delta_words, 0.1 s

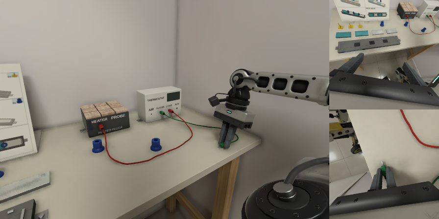R 200 280 453, -19 98 -10, -48 0 88, 12. L -303 71 -98, -15 68 72, 98 3 18, 110. Base. Head -52 20. Camera 297, 0 34 94, 100 0 0

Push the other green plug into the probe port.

R left 4 up 16 away 4 cw 2 tipright 1 close 12 E500500
